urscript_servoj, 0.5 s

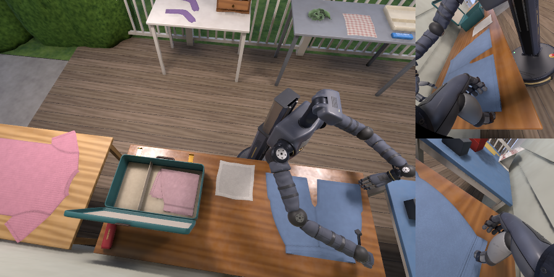R joints 77 30 -73 53 85 -56 -17, 732 -209 60, 0 0 -100, 82 57 0, 54, tips 15 13 124, 21 81 126, 4 81 125, -12 82 122, -27 84 109. L joints 64 34 -49 73 100 -105 -82, 538 195 87, 0 0 -100, 49 87 -1, 53, tips 15 -13 124, 21 -81 126, 4 -81 125, -12 -82 122, -27 -84 109. Torso joints 575. Base. Camera 163 -819 1392, -35 30 -88, 65 76 0
servoj([1.3397, 0.5257, -1.2706, 0.9235, 1.4804, -0.9702, -0.3014]) # right
rq_move(113) # right
set_thumb([0.015, 0.013, 0.124]) # right
set_index([0.021, 0.081, 0.126]) # right
set_middle([0.004, 0.081, 0.125]) # right
set_ring([-0.012, 0.082, 0.122]) # right
set_little([-0.027, 0.084, 0.109]) # right
servoj([1.1125, 0.6006, -0.8509, 1.2826, 1.7408, -1.8249, -1.4250]) # left
rq_move(113) # left
set_thumb([0.015, -0.013, 0.124]) # left
set_index([0.021, -0.081, 0.126]) # left
set_middle([0.004, -0.081, 0.125]) # left
set_ring([-0.012, -0.082, 0.122]) # left
set_little([-0.027, -0.084, 0.109]) # left
set_torso([0.575])
set_base([0.000, 0.000, 0.0000])

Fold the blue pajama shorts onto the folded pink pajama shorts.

servoj([1.3281, 0.5212, -1.2695, 0.9095, 1.4820, -0.9582, -0.3156]) # right
rq_move(112) # right
set_thumb([0.015, 0.012, 0.124]) # right
set_index([0.021, 0.082, 0.126]) # right
set_middle([0.004, 0.080, 0.125]) # right
servoj([1.1651, 0.4675, -0.9731, 1.0874, 1.7110, -1.8537, -1.6672]) # left
rq_move(112) # left
set_middle([0.004, -0.082, 0.125]) # left
set_little([-0.027, -0.083, 0.109]) # left
set_base([0.000, 0.000, -0.0002])
